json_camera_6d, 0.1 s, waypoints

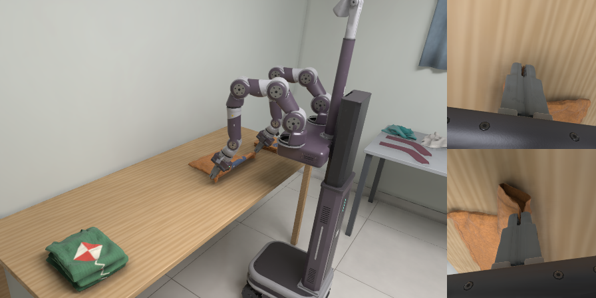R 205 7 2108, -46 72 51, 69 66 -31, 2. L -55 136 1777, -48 75 46, -70 -64 32, 4. Base. Camera 920, 7 -91 -41
{"right": {"position": [0.205, 0.007, 2.108], "rotation": [0.559, -0.213, 0.802, 0.689, 0.658, -0.305], "gripper": 0.002}, "left": {"position": [-0.055, 0.136, 1.777], "rotation": [-0.535, 0.161, -0.829, -0.695, -0.642, 0.324], "gripper": 0.004}, "base": [0.000, 0.000, 0.000]}

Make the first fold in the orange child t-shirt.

{"right": {"position": [0.219, 0.026, 2.104], "rotation": [0.560, -0.220, 0.799, 0.687, 0.663, -0.299], "gripper": 0.000}, "left": {"position": [-0.040, 0.158, 1.774], "rotation": [-0.535, 0.163, -0.829, -0.680, -0.665, 0.308], "gripper": 0.001}, "base": [0.000, 0.000, 0.000]}
